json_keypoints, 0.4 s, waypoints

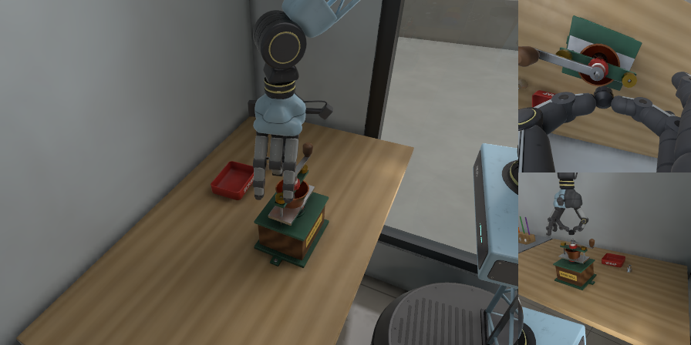R 592 143 249, 0 0 -100, -16 99 0, 18, tips 0 -23 158, 30 95 176, 0 18 160, -30 95 176. Camera 366 763 767, 32 -70 -63, -93 -37 -6
{"arm": {"points": [591.9, 142.1, 368.5, 595.4, 123.8, 248.5, 589.4, 161.2, 248.6], "thumb": [0.0, -23.0, 158.4], "index": [30.3, 94.7, 176.2], "middle": [0.0, 18.3, 160.3], "ring": [-30.3, 94.7, 176.2]}}

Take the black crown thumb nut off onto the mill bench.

{"arm": {"points": [636.4, 175.2, 325.8, 635.0, 164.6, 205.7, 641.7, 186.9, 205.9], "thumb": [0.0, -19.0, 156.4], "index": [30.3, 94.6, 176.2], "middle": [0.0, 12.2, 157.3]}}
